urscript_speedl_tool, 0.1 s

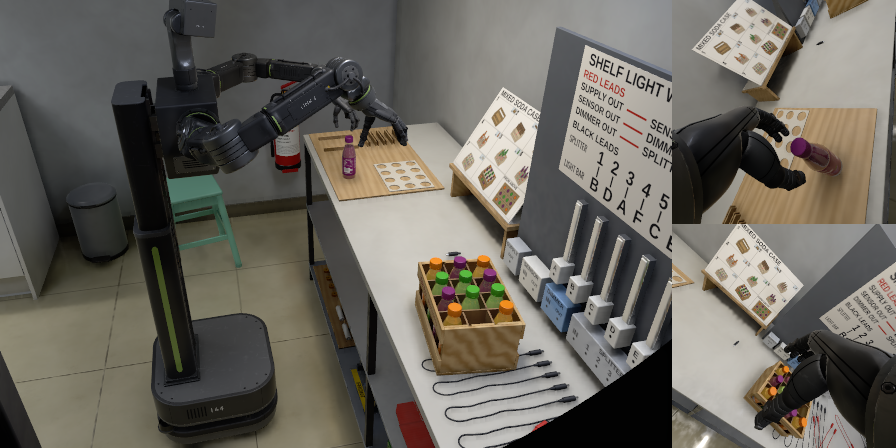R 104 554 1280, 0 100 0, 97 0 22, 81, tips 13 -10 103, 18 89 104, 3 90 105, -11 90 102, -24 88 86. L 25 797 1979, 0 100 0, -90 0 45, 51, tips 13 -8 104, 20 -71 105, 5 -71 106, -8 -34 56, -18 -33 50. Base. Camera 1806, 0 52 85, 100 1 0

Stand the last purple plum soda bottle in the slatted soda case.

speedl(in_tool([0.000, 0.000, 0.000, 0.00, 0.00, 0.00]), a=5) # right
rq_move(0) # right
set_thumb([0.000, 0.000, 0.000]) # right
set_index([0.000, 0.000, 0.000]) # right
set_middle([0.000, 0.000, 0.000]) # right
set_ring([0.000, 0.000, 0.000]) # right
set_little([0.000, 0.000, 0.000]) # right
speedl(in_tool([0.011, -0.067, 0.058, 0.00, 0.00, 0.00]), a=5) # left
rq_move(116) # left
set_thumb([0.000, 0.000, 0.000]) # left
set_index([0.000, -0.020, 0.000]) # left
set_middle([0.000, -0.020, -0.010]) # left
set_ring([0.000, 0.000, 0.000]) # left
set_little([0.000, 0.000, 0.000]) # left
set_base([0.000, 0.000, 0.00])
